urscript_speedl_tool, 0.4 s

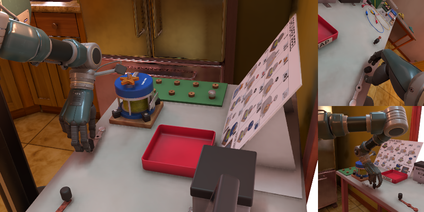R -219 516 690, 0 100 -1, -17 -1 -98, 42, tips 15 17 124, 24 74 125, 6 75 125, -10 40 66, -21 39 59. Base. Camera 554, -3 52 85, 100 6 0

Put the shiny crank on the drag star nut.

speedl(in_tool([-0.001, 0.002, 0.013, 0.00, 0.00, 0.00]), a=5)
rq_move(175)
set_thumb([0.000, 0.012, 0.000])
set_index([0.000, -0.014, 0.000])
set_middle([0.000, -0.013, 0.000])
set_ring([0.000, 0.000, 0.000])
set_little([0.000, 0.000, 0.000])
set_base([0.000, 0.000, 0.000])
